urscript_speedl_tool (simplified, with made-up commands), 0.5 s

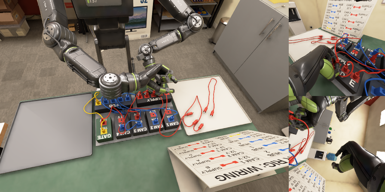R 122 383 312, 92 31 -25, 33 -22 92, 13, tips 15 27 124, 15 67 125, 6 43 74, -10 41 66, -22 39 59. L 77 568 398, -19 78 -60, -92 7 39, 2, tips 18 -34 107, 19 -57 108, 6 -45 63, -10 -43 56, -22 -42 51. Base. Camera 625, 4 82 56, 100 -5 0

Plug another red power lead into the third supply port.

right: speedl(in_tool([0.000, 0.000, 0.000, 0.00, 0.00, 0.00]), a=5)
right: rq_move(220)
right: set_thumb([0.000, 0.000, 0.000])
right: set_index([0.000, 0.000, 0.000])
right: set_middle([0.000, 0.000, 0.000])
right: set_ring([0.000, 0.000, 0.000])
right: set_little([0.000, 0.000, 0.000])
left: speedl(in_tool([-0.002, 0.000, 0.004, 0.02, 0.00, 0.00]), a=5)
left: rq_move(255)
left: set_thumb([0.000, 0.000, 0.000])
left: set_index([0.000, 0.000, 0.000])
left: set_middle([0.000, 0.000, 0.000])
left: set_ring([0.000, 0.000, 0.000])
left: set_little([0.000, 0.000, 0.000])
set_base([0.000, 0.000, 0.000])
